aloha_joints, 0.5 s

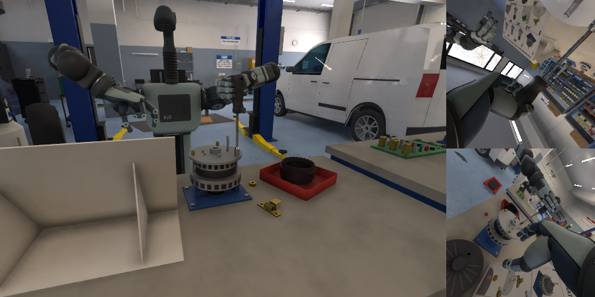R joints 135 35 43 77 8 -62 -83, 551 -139 242, 3 21 -98, 11 97 22, 53, tips 13 7 104, 20 72 105, 6 72 106, -8 34 55. L joints 129 48 61 114 5 30 -152, 619 115 327, 99 15 -1, -15 99 -1, 24, tips 13 -21 104, 18 -56 105, 3 -58 105, -11 -59 102. Torso joints 621. Base. Camera 1192 -116 384, -90 30 -33, 31 95 1
[2.253, 0.841, 1.061, 1.993, 0.089, 0.523, -2.657, 0.30, 0.013, -0.021, 0.104, 0.018, -0.056, 0.105, 0.003, -0.058, 0.105, -0.011, -0.059, 0.102, 2.354, 0.610, 0.746, 1.339, 0.147, -1.082, -1.455, 0.66, 0.013, 0.007, 0.104, 0.020, 0.072, 0.105, 0.006, 0.072, 0.106, -0.008, 0.034, 0.055, 0.621, 0.000, 0.000, 0.000]

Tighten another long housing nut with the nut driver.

[2.300, 0.830, 1.078, 1.969, 0.147, 0.489, -2.603, 0.11, 0.016, -0.051, 0.091, 0.017, -0.038, 0.098, 0.003, -0.047, 0.101, -0.010, -0.054, 0.101, 2.355, 0.611, 0.746, 1.340, 0.147, -1.081, -1.455, 0.66, 0.013, 0.007, 0.104, 0.020, 0.073, 0.105, 0.005, 0.072, 0.105, -0.009, 0.034, 0.055, 0.621, 0.000, 0.000, 0.000]
